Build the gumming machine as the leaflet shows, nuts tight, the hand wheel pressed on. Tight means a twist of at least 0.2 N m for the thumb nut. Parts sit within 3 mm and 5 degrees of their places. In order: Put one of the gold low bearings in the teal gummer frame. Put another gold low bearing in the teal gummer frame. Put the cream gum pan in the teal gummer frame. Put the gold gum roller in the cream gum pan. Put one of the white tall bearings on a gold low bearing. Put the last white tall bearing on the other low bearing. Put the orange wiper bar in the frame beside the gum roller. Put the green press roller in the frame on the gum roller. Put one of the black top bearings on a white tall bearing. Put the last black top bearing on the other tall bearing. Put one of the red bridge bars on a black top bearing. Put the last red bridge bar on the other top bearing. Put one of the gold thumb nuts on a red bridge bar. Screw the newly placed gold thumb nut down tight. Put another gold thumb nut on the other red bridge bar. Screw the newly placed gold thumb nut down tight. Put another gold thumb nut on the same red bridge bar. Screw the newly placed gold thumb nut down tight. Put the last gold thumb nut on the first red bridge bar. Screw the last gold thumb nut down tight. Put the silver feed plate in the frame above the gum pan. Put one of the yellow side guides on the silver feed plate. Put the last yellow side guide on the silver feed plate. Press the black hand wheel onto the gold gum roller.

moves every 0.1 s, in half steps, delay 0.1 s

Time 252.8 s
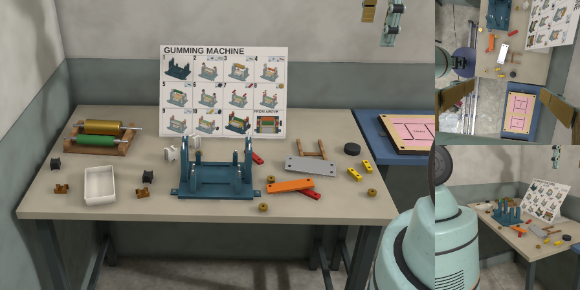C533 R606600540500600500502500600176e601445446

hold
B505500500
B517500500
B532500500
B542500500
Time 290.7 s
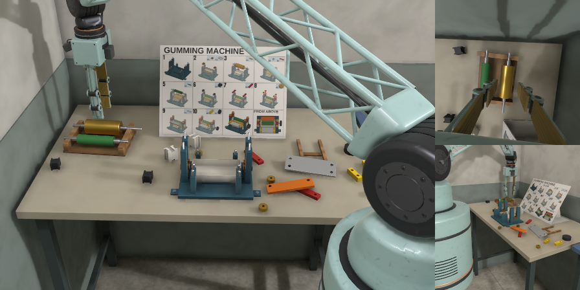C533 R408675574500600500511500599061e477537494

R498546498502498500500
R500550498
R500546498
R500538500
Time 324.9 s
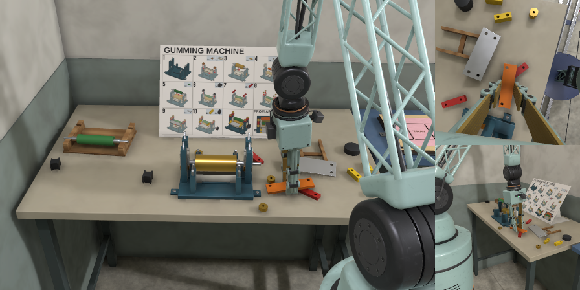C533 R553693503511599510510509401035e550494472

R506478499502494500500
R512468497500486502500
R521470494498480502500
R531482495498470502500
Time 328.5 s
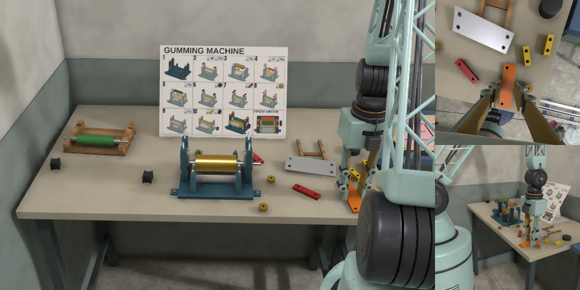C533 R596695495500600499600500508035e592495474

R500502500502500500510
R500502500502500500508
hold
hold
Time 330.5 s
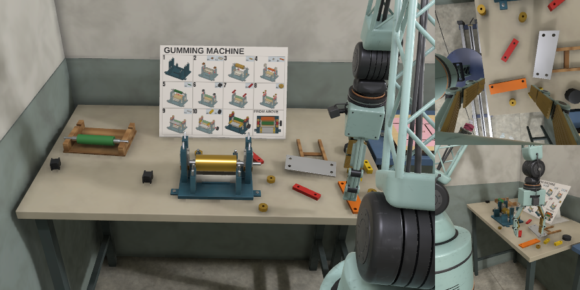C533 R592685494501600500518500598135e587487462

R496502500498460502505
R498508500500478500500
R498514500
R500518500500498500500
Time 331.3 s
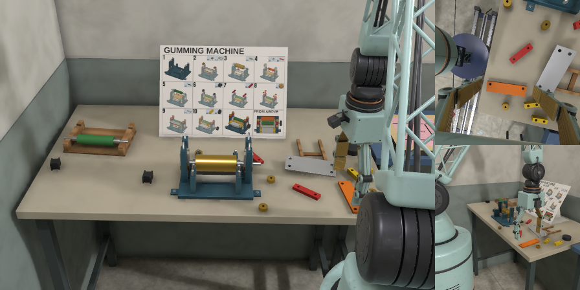C533 R591688495500600499491501600146e587489467

hold
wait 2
R500502500
R500508500
R500520500
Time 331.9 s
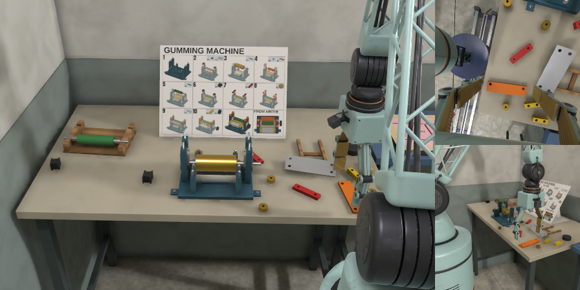C533 R591689494500600500491500600146e587489467

R500530500
R500532500502502500500
R500530498
R500522498
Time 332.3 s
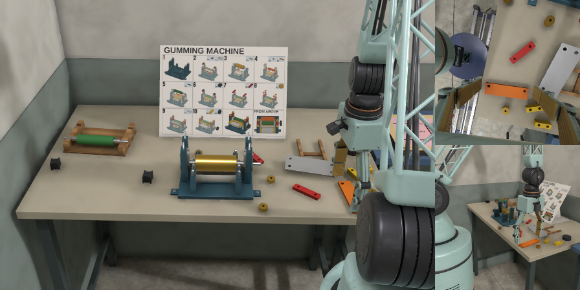C533 R591694494500600500492500600146e588494473

R500512500
hold
R500500500500500500476
hold
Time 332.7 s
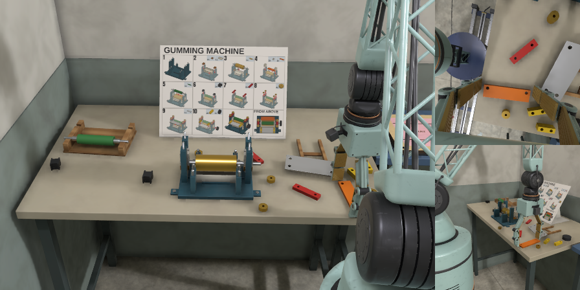C533 R591698494500600500492500600146e589496476

hold
hold
hold
hold
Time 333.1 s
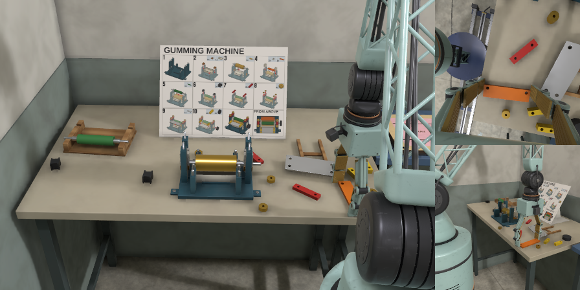C533 R591698494500600500492500600131e589496476

hold
R498496500
R496486502500502500500
R483464507500510500500
R465442515500520500500
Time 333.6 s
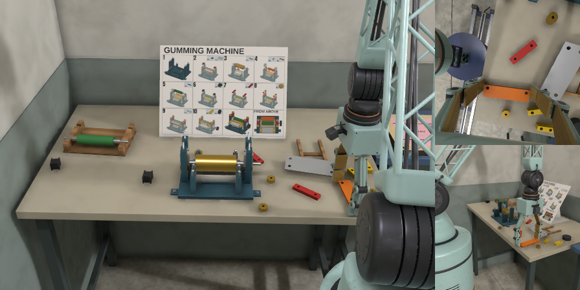C533 R591696494500600500493500600131e588495475

R434420526500534500500
R411406537500546500500
R398402542500552502500
R396408543500554504500
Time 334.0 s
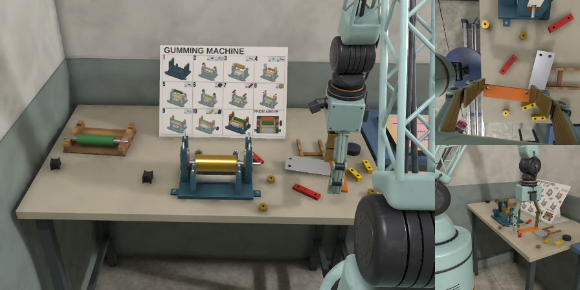C533 R578679500502600500518499598131e576484459

R394416545499554506500
R392422545499556506500
R390436545501558506500
R388458547501558506500
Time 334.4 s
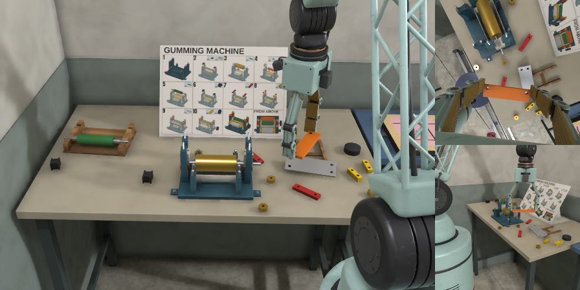C533 R555660509503600500558499582131e564477445

R385478549501558506500
R385492549500558504500
R386500547502560504500
R386504547501560506500
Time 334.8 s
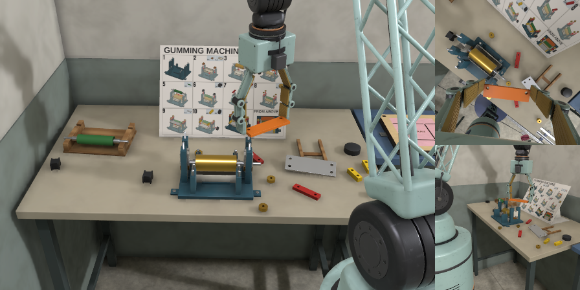C533 R530653519503600499588498548131e553480447

R392508545503556506500
R408524538503548506500
R434544526502534504500
R462566517502520504500
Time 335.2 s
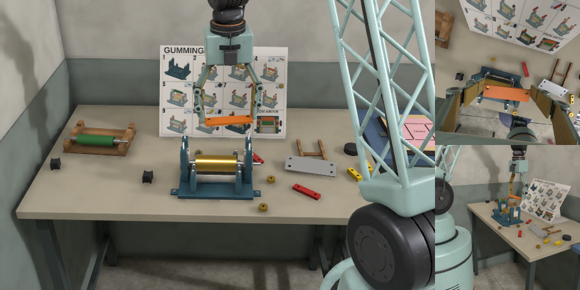C533 R507655529502600499600498507131e540486455

R483578509
R496578504502502504500
R500564500
R500544500
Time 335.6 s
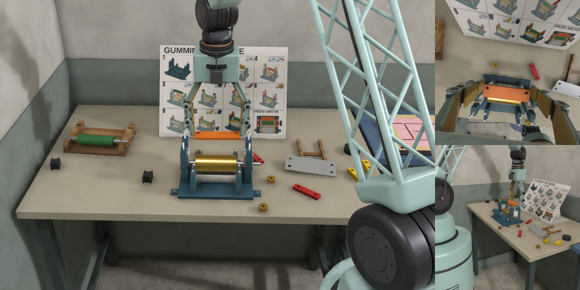C533 R502671531501600499600499498131e534495465

R500524498
R500510500
R500506500
R500504500
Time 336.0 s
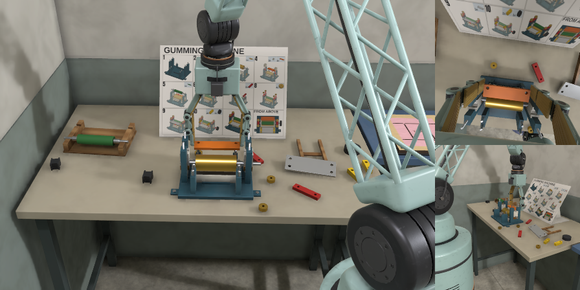C533 R502677531500600500600500498131e532497468

hold
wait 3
R500502500
R500506498
R500510498
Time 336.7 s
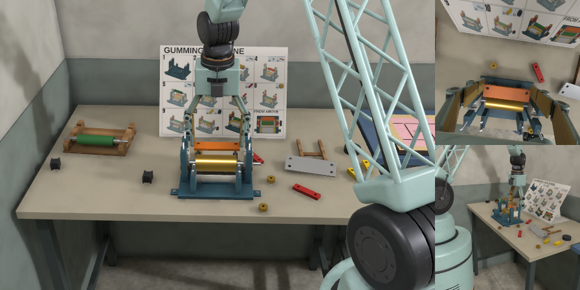C533 R502678531500600500600500498131e532498469

R498512498500502500500
R500510498
R500508500
R502508502
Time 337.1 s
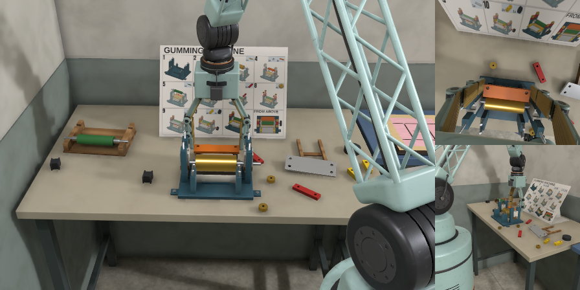C533 R502680531500600499600500497131e531499470

R500510502
R500508500
R500508500
R500508500
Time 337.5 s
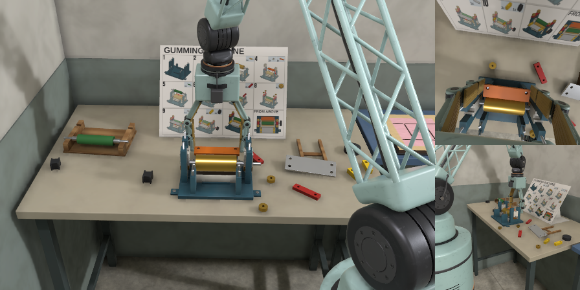C533 R502682531500600500600500497131e531500471

R500510500
R500508500
R500508500
R500506500
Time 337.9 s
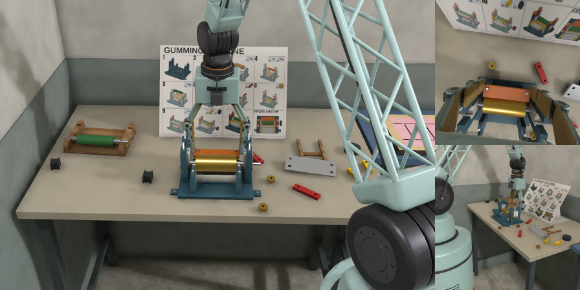C533 R502684531500600500600500497131e530501473

R500500500
R500500500
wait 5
R500502496
R501504494
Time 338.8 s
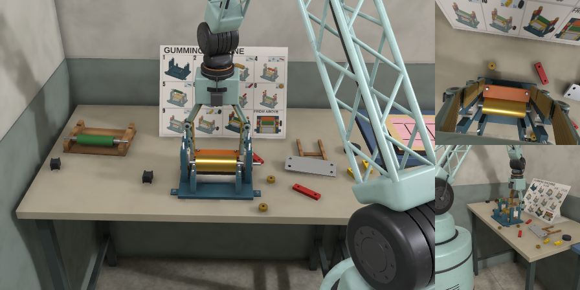C533 R502685531500600500600500497131e530501473

hold
R500504496500502500510
R500504496500500500508
hold
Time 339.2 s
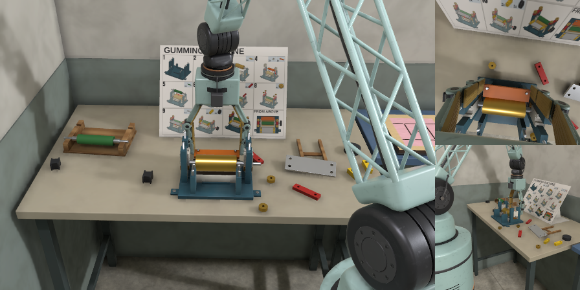C533 R502685531500600500600500498131e530501472

hold
R500498500
R500494500
R500484500
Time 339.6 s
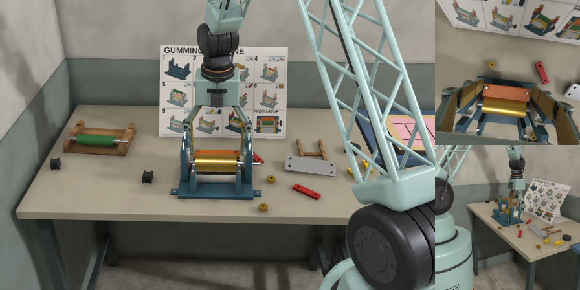C533 R502685530500600500600500498139e530501473

R500460500
R500434500
R500414500
R500408500498500500497
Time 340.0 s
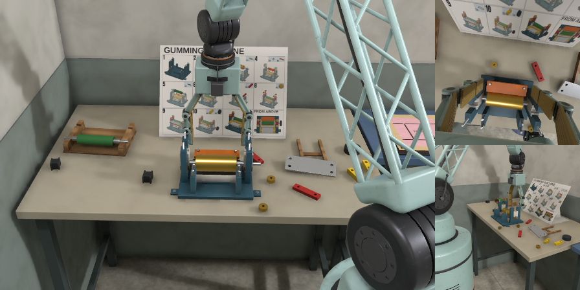C533 R502674530500600500600500498139e532496467

R492420501498498500500
R479440506498492500488
R449468514498478498500
R420488519498464498485
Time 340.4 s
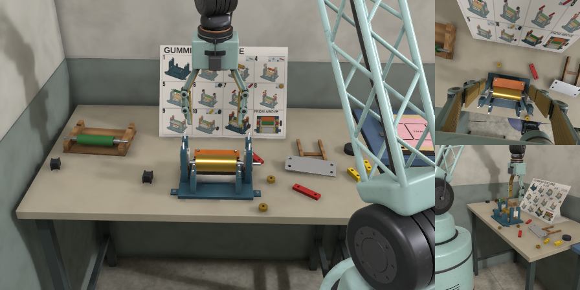C533 R499658531500600500600500502127e536489457

R391500527500452500500
R377502532500444500480
R369502531500442502500
R369506533500442502481
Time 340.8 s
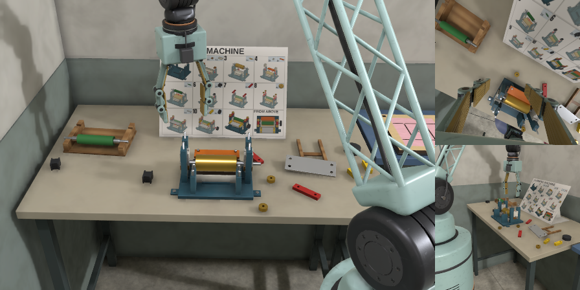C533 R475657537502600499592499539098e524495461

R369504533502440504500
R367504533502440504481
R369502531502442504500
R369504533501442506480
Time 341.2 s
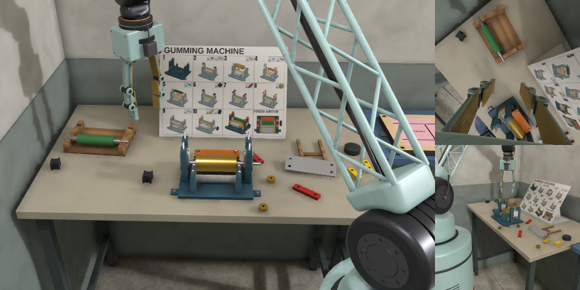C533 R446657544502600499565499576070e508507466

R369510533501442506500
R373518531502442504485
R385542526502450504500
R408562522503460506500
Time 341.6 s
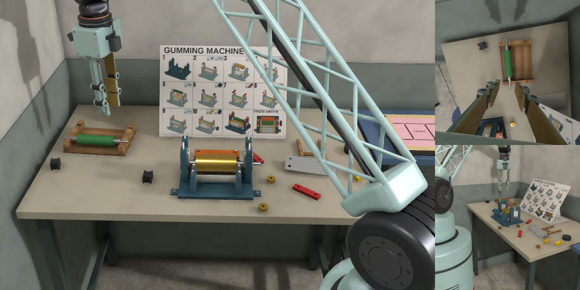C533 R418659551503600499527501596046e491523472

R440576517503474506500
R469572509503486506500
R488552505
R498528500502498504497
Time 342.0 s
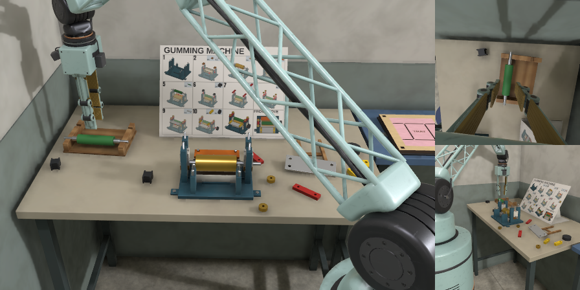C533 R407674554502600499510501599046e480539477

R500510500
hold
hold
hold
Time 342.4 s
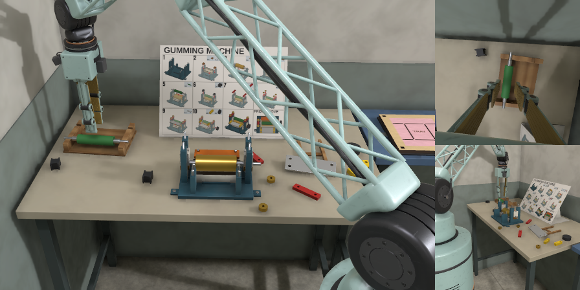C533 R407676554500600500510500600043e480540477

hold
hold
R500500500
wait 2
R500504500
R500512500
R498528500
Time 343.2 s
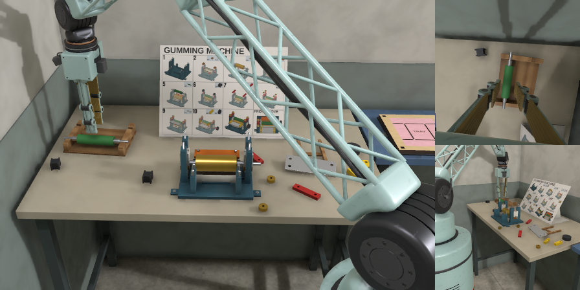C533 R407677554500600500510500600043e480539477

R498544500
R498552498
R500546498
R500530500
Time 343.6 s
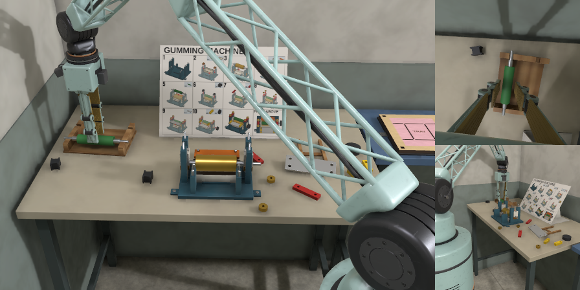C533 R406686553500600499510501600043e478544479

R500516500502500500477
R500506500
hold
hold
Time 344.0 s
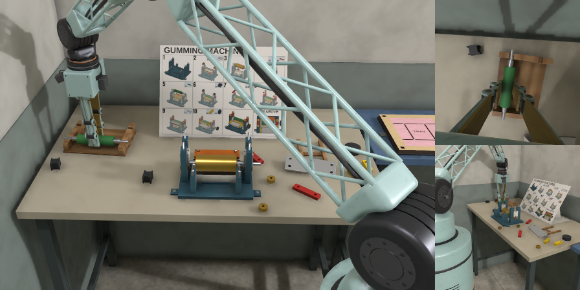C533 R406689553500600500510500600030e477546480

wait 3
R500496500
R500486500
R504464498
R514440495
